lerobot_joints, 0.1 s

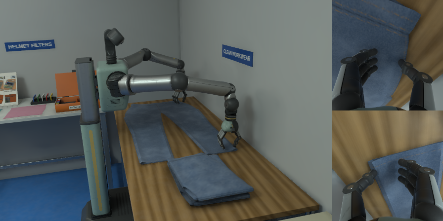R joints 101 37 -127 52 -74 26 -65, 633 -446 829, -5 0 -100, -98 17 5, 48, tips 0 -34 145, 23 32 147, 0 32 147, -23 32 147. L joints 108 45 -132 70 -69 22 -46, 591 448 832, -4 0 -100, 94 35 -4, 48, tips 0 34 145, 23 -31 146, 0 -31 146, -23 -31 147. Torso joints 654. Base. Camera -1 -1876 1558, 19 93 -32, 98 -21 -5
{"right_j1.pos": 100.8, "right_j2.pos": 37.0, "right_j3.pos": -126.5, "right_j4.pos": 51.9, "right_j5.pos": -73.6, "right_j6.pos": 25.9, "right_j7.pos": -65.0, "right_grip.pos": 38, "right_thumb_x.pos": 0.0, "right_thumb_y.pos": -33.7, "right_thumb_z.pos": 144.8, "right_index_x.pos": 23.0, "right_index_y.pos": 32.2, "right_index_z.pos": 146.6, "right_middle_x.pos": 0.0, "right_middle_y.pos": 32.2, "right_middle_z.pos": 146.6, "right_ring_x.pos": -23.0, "right_ring_y.pos": 32.2, "right_ring_z.pos": 146.6, "left_j1.pos": 108.3, "left_j2.pos": 45.2, "left_j3.pos": -131.7, "left_j4.pos": 70.3, "left_j5.pos": -69.2, "left_j6.pos": 22.4, "left_j7.pos": -45.7, "left_grip.pos": 38, "left_thumb_x.pos": 0.0, "left_thumb_y.pos": 34.0, "left_thumb_z.pos": 145.0, "left_index_x.pos": 23.0, "left_index_y.pos": -31.3, "left_index_z.pos": 146.5, "left_middle_x.pos": 0.0, "left_middle_y.pos": -31.3, "left_middle_z.pos": 146.5, "left_ring_x.pos": -23.0, "left_ring_y.pos": -31.4, "left_ring_z.pos": 146.6, "t1.pos": 653.9, "forward.pos": 0.0, "left.pos": 0.0, "turn_left.pos": 0.0}

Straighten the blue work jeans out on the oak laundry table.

{"right_j1.pos": 100.5, "right_j2.pos": 36.9, "right_j3.pos": -126.5, "right_j4.pos": 51.7, "right_j5.pos": -73.4, "right_j6.pos": 25.8, "right_j7.pos": -65.0, "right_grip.pos": 38, "right_thumb_x.pos": 0.0, "right_thumb_y.pos": -34.0, "right_thumb_z.pos": 144.9, "right_index_x.pos": 23.0, "right_index_y.pos": 32.0, "right_index_z.pos": 146.6, "right_middle_x.pos": 0.0, "right_middle_y.pos": 32.0, "right_middle_z.pos": 146.6, "right_ring_x.pos": -23.0, "right_ring_y.pos": 32.0, "right_ring_z.pos": 146.6, "left_j1.pos": 107.7, "left_j2.pos": 45.1, "left_j3.pos": -131.7, "left_j4.pos": 70.0, "left_j5.pos": -68.9, "left_j6.pos": 22.3, "left_j7.pos": -45.7, "left_grip.pos": 37, "left_thumb_x.pos": 0.0, "left_thumb_y.pos": 34.0, "left_thumb_z.pos": 144.9, "left_index_x.pos": 23.0, "left_index_y.pos": -30.4, "left_index_z.pos": 146.5, "left_middle_x.pos": 0.0, "left_middle_y.pos": -30.4, "left_middle_z.pos": 146.5, "left_ring_x.pos": -23.0, "left_ring_y.pos": -31.3, "left_ring_z.pos": 146.5, "t1.pos": 653.9, "forward.pos": -0.1, "left.pos": -0.2, "turn_left.pos": 0.0}
